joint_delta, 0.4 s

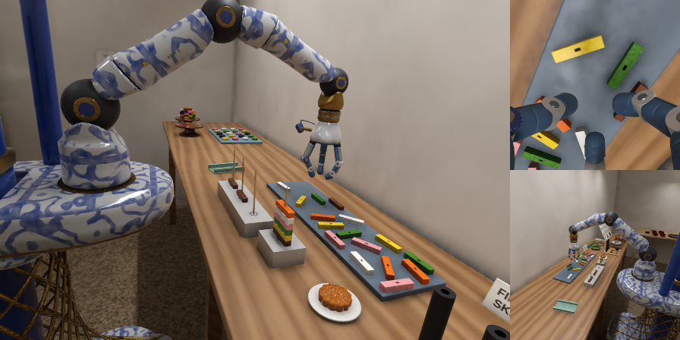R joints 2 48 0 69 0 63 0, 638 -20 120, 0 0 -100, 100 -4 0, 34, tips 0 -25 146, 22 12 146, -21 12 146. Torso joints 527. Base. Camera 168 -730 383, 34 89 -31, 94 -33 7

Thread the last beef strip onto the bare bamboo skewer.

R508682497231501577500501t500499500i500500500m500500500 B500500500
